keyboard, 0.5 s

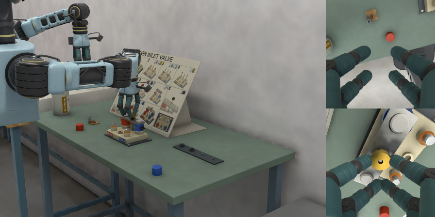R -140 485 1680, -8 100 3, -39 0 -92, 18, tips 19 -17 130, 19 17 130, -19 6 130, -19 -4 130. L -333 321 1803, 0 100 0, 35 0 -94, 24, tips 19 20 131, 19 -20 131, -19 -19 131, -19 19 131. Base. Camera 1354, 0 27 96, 100 1 0

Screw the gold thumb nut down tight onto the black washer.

R> d15 w7 e56 l1 x15
